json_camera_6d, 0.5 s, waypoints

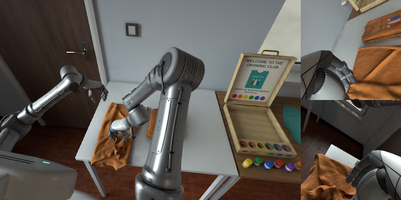R -163 202 867, -4 72 70, -96 -22 16, 33, tips 15 26 134, 25 75 135, 7 75 135, -11 75 131. L -303 -3 991, -4 72 70, -87 32 -37, 32, tips 15 -26 134, 25 -75 136, 6 -75 135, -11 -75 132. Base. Camera 863, 4 -72 -70
{"right": {"position": [-0.163, 0.202, 0.867], "rotation": [-0.268, 0.664, -0.698, -0.962, -0.216, 0.165], "gripper": 0.033, "thumb": [0.015, 0.026, 0.134], "index": [0.025, 0.075, 0.135], "middle": [0.007, 0.075, 0.135], "ring": [-0.011, 0.075, 0.131]}, "left": {"position": [-0.303, -0.003, 0.991], "rotation": [0.488, 0.621, -0.613, -0.872, 0.318, -0.372], "gripper": 0.032, "thumb": [0.015, -0.026, 0.134], "index": [0.025, -0.075, 0.136], "middle": [0.006, -0.075, 0.135], "ring": [-0.011, -0.075, 0.132]}, "base": [0.000, 0.000, 0.000]}

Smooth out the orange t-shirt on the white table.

{"right": {"position": [-0.125, 0.195, 0.864], "rotation": [-0.269, 0.662, -0.699, -0.955, -0.278, 0.104], "gripper": 0.032, "thumb": [0.015, 0.026, 0.134], "index": [0.025, 0.075, 0.135], "middle": [0.007, 0.075, 0.136], "ring": [-0.011, 0.075, 0.131]}, "left": {"position": [-0.303, -0.002, 0.991], "rotation": [0.485, 0.620, -0.616, -0.874, 0.314, -0.372], "gripper": 0.033, "thumb": [0.015, -0.026, 0.134], "index": [0.025, -0.075, 0.136], "middle": [0.006, -0.074, 0.135], "ring": [-0.011, -0.075, 0.132]}, "base": [0.000, 0.000, 0.000]}
